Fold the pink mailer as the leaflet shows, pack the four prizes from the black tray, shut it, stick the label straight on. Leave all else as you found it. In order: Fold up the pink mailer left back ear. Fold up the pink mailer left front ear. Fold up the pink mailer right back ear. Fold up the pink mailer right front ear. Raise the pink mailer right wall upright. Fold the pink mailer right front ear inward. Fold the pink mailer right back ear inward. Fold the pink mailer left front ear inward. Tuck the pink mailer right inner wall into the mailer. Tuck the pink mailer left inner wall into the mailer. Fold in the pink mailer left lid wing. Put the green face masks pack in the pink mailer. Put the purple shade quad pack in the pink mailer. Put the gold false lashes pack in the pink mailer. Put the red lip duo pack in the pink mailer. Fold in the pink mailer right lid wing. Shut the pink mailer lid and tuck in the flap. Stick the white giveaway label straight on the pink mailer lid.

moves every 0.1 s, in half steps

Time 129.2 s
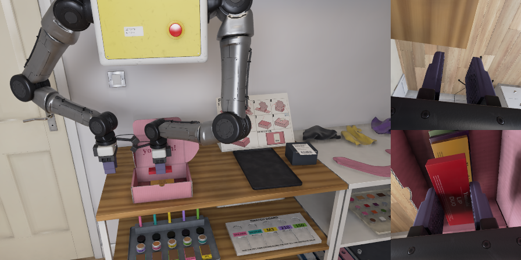C521 R459647505501600500488500599035e526583461 L417629479500600500512500401030e347554507

hold
R500506500
R502542500
R502576500
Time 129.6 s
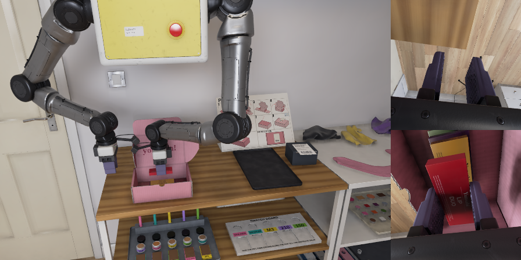C521 R460650505500600500488500599035e526583462 L418630479500600500512500401030e347554507

R500566500
R500536498
R500516500
R500508500500500500514
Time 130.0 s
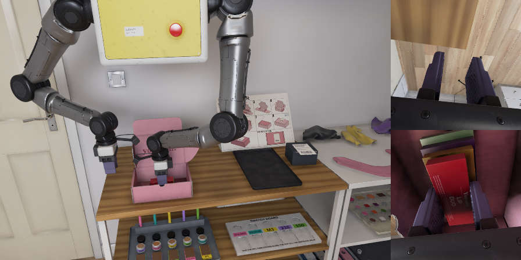C521 R460660504500600500488500599035e524584464 L418630479500600500512500401030e347554507

R500504500
hold
R500500500
hold
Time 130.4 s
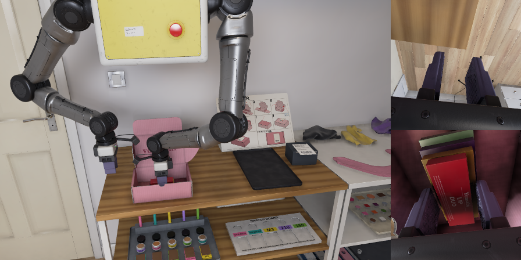C521 R460661505500600500488500599049e524584464 L418630479500600500512500401030e347554507

hold
R500492500500500502517
R498454500497500514500
R502414500495500528500
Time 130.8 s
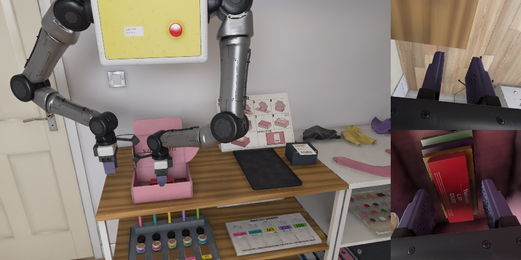C521 R460659505499600500488500599062e526583463 L418630479500600500512500401030e347554507

R526406504495500536500
R555422511495500538500
R583454517495500538500
R599480519495500538500
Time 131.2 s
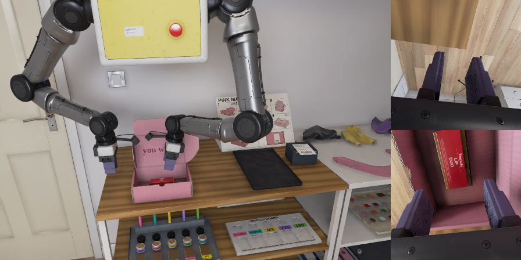C521 R469641506470595496488500599066e546581458 L418630479500600500512500401030e347554507

R607492520497500538500
R607494520497500538500e624456511
R605494519495498538500e615450518
R604492521495500538500e608446526 L504502500
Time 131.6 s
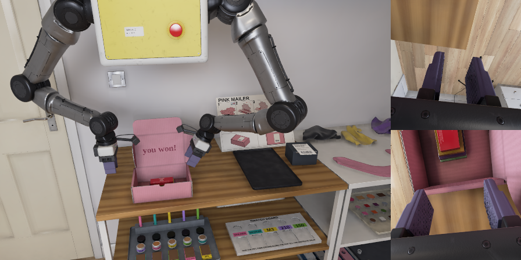C521 R492639510446584493487500599066e572572461 L418630479500600500512500401030e347554507

R608492524495500536500e600442531 L534508507
R598492525495500534500e576450529 L565516514
R560496552496502526500 L583520516
R509498577498502518500 L581520515
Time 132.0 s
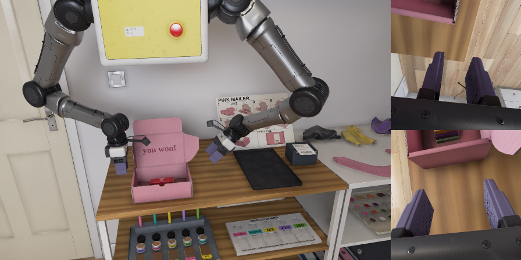C521 R511638517428569491488500599066e587563467 L429632481500600500512500401030e356561510

R482500591499500512500 L577520515498500502500
R482502591497498510500 L581520517
R484504591497500510500 L583526517e577536515
R476506586499500510500 L571534514e571530512
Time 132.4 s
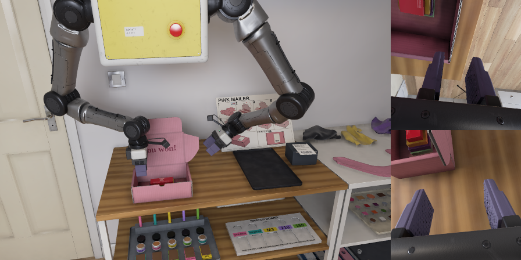C521 R508638537422562490488500599066e580569480 L446637484499600500512500401030e372570512

R454512560499500508500 L547552508e554524501
R439520531499500508500 L524564502e535518491
R451516508 L506546499e517510491
L502516500e504502498
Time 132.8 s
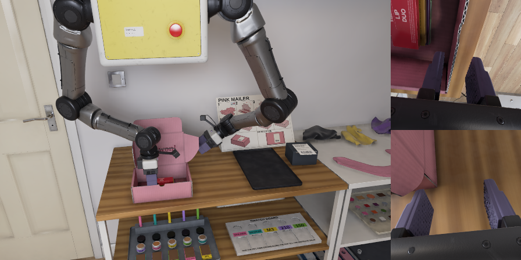C521 R498641545419558490487500599066e570575488 L453648485499600499512500401030e381574512

L502502502
hold
hold
hold
